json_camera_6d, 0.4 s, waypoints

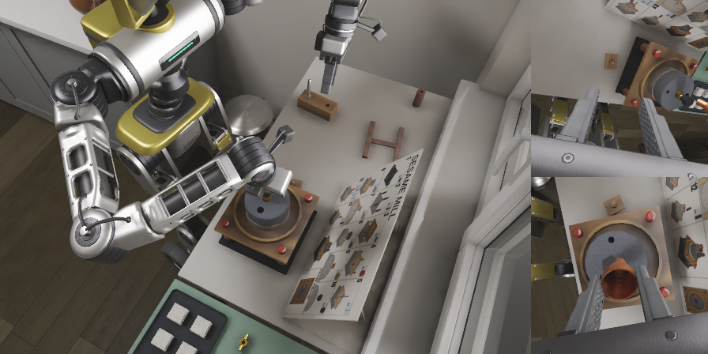R 7 14 893, 15 21 97, 90 37 -22, 34. L 147 -218 973, -10 78 61, -32 56 -76, 44. Base. Camera 1033, -3 -53 -85
{"right": {"position": [0.007, 0.014, 0.893], "rotation": [0.407, -0.904, 0.134, 0.901, 0.372, -0.222], "gripper": 0.034}, "left": {"position": [0.147, -0.218, 0.973], "rotation": [0.941, 0.274, -0.198, -0.323, 0.558, -0.764], "gripper": 0.044}, "base": [0.000, 0.000, 0.000]}

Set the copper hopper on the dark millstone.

{"right": {"position": [-0.015, 0.031, 0.903], "rotation": [0.436, -0.809, 0.394, 0.898, 0.360, -0.254], "gripper": 0.024}, "left": {"position": [0.143, -0.239, 0.986], "rotation": [0.927, 0.299, -0.225, -0.374, 0.748, -0.549], "gripper": 0.044}, "base": [0.000, 0.000, 0.000]}
